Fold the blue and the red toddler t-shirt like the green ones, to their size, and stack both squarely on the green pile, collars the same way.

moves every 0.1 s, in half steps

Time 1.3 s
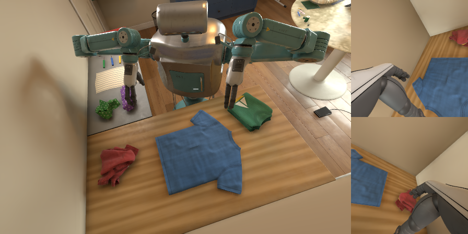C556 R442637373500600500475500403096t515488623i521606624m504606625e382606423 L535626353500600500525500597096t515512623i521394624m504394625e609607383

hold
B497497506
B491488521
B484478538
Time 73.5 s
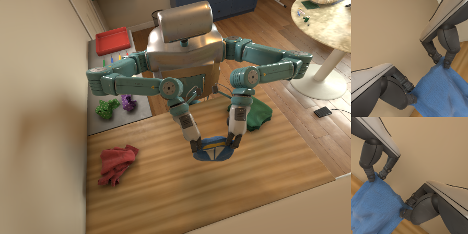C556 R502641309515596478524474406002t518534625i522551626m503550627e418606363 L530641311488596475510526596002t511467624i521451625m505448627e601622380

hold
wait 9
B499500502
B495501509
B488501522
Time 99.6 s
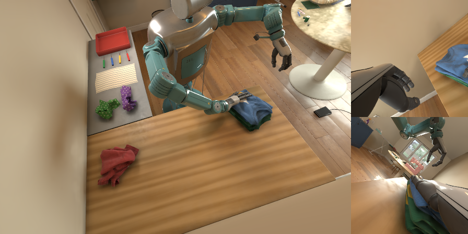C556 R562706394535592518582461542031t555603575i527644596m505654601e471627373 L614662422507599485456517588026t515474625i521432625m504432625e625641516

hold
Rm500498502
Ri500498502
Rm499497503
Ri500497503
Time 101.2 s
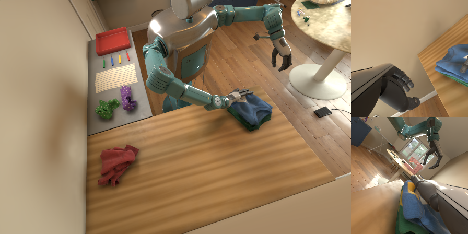C556 R561697394534593516584462540029t555603575i527642598m504652604e470620374 L614662422507599485456517588026t515474625i521432625m504432625e625641516

R495460495501522506500m500502498
R492462492499526506500m500502497
R488464489499526506500m500502497
R483466486499524506500
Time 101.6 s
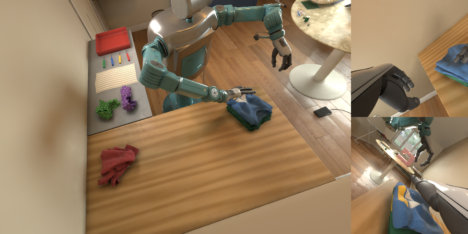C556 R559689392532594509591467524029t555603575i527643597m504652604e464614375 L614662422507599485456517588026t515474625i521432625m504432625e625641516

R480468483498524508500m500501498
R478472480498524508500m500503497
R477478478499524506500
R473482475499526506500
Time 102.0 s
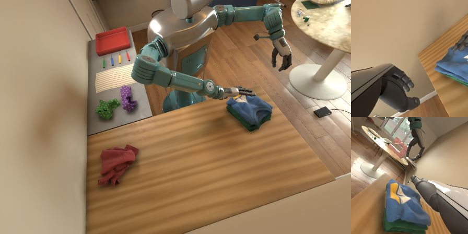C556 R554684387529596503596471507030t555603575i527643597m504653604e457608376 L614662422507599485456517588026t515474625i521432625m504432625e625641516

R471486474499524506500
R476490480499518506500m500502497
R485496486499512504500
R494500492
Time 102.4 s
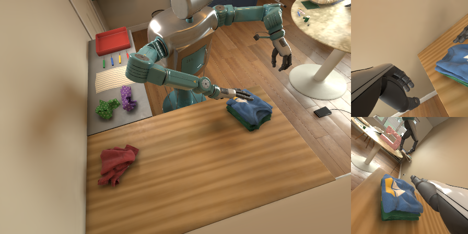C556 R550682383526597499597474495029t555603575i527643597m504652604e452606377 L614662422507599485456517588026t515474625i521432625m504432625e625641516

Rm500501498
Rm500502497
hold
B501500499
B502500494
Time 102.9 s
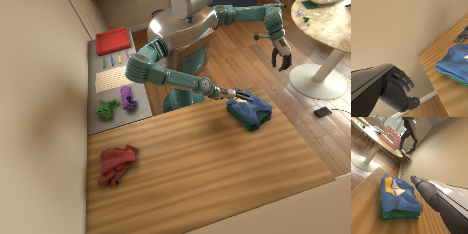C556 R550682383526597499597474495029t555603575i527643597m504651605e452607377 L614662422507599485456517588026t515474625i521432625m504432625e625641516

R500500500 B504500485
B506500476
B509500467
B511500458
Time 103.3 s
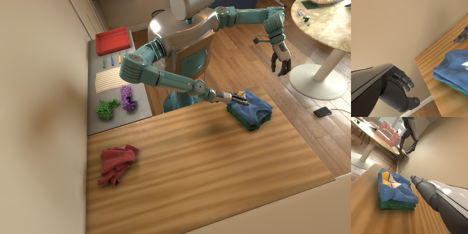C556 R542682377525597497596474489029t555603575i527643597m504651605e444606377 L609662411506599484463517591026t515474625i521432625m504432625e627641504

B514500450
B516500444
B517500438
B518500432
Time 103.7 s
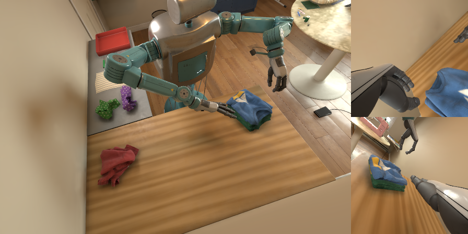C556 R524682363525597493593474473029t555603575i527643597m504651605e427607380 L595662385503599483479517596026t515474625i521432625m504432625e629641474

B519500427
B520499424
B521499422
B522500421
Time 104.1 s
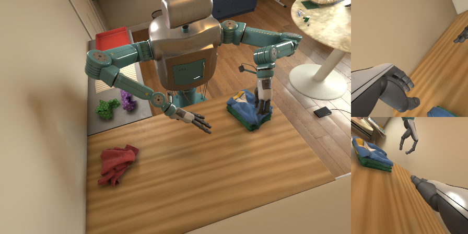C556 R494682350522597487584474452029t555603575i527643597m504651605e404607390 L569662355499599483502517599026t515474625i521432625m504432625e622641434

B522500421
B521499421
B520499423
B520499427
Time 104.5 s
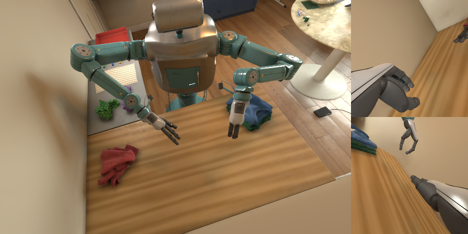C556 R461682344519597482570474433029t555603575i527643597m504651605e383607404 L535662331495599484526517595026t515474625i521432625m504432625e606641394

B519500431
B517500436
B516500441
B514500448
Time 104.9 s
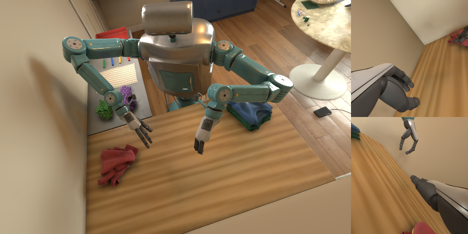C556 R433682345515597479555474420029t555603575i527643597m504651605e369607420 L503662318492599485544517588026t515474625i521432625m504432625e585641365

B512500456
B510500464
B507500473
B505500482
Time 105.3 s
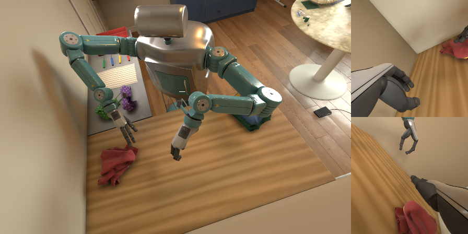C556 R418682349512597477545474415029t555603575i527643597m504651605e363607430 L484662313491599486554517583026t515474625i521432625m504432625e571641351

B502500491
hold
hold
hold
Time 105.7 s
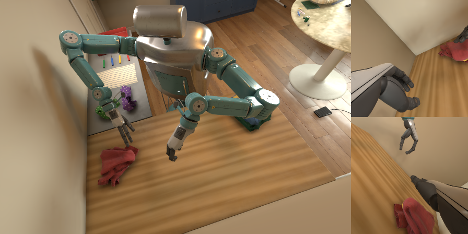C556 R416682349512597477544474414029t555603575i527643597m504651605e362606432 L481662313490599486555517582026t515474625i521432625m504432625e569641349

hold
Rt501500500i500500501
Rt513491505i499495506m500501498
Rt523465522i497485515m500489509
